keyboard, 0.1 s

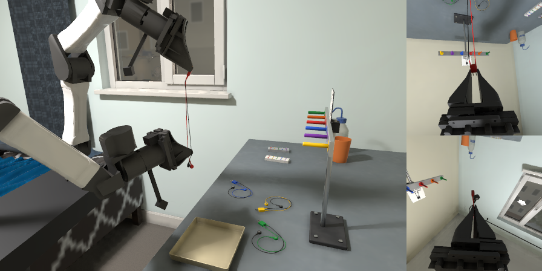R -44 254 716, 72 -19 66, -67 6 74, 1. L -38 27 711, 84 54 -3, 3 1 100, 13. Camera 446, -1 28 96, 100 2 0

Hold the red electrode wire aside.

R> r1 x1 L> x3
